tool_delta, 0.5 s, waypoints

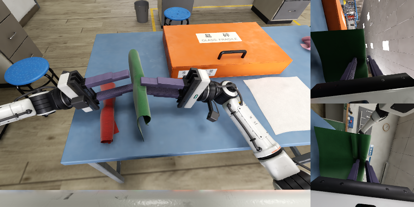R -31 300 269, -97 -22 -9, 22 -98 2, 24. L -78 304 291, 97 -17 17, -18 -98 -1, 44. Base. Head 0 55. Camera 459, 0 82 57, 100 0 0

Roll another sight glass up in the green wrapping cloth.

R500500500500500500493 L500500529500500500500 B500500500
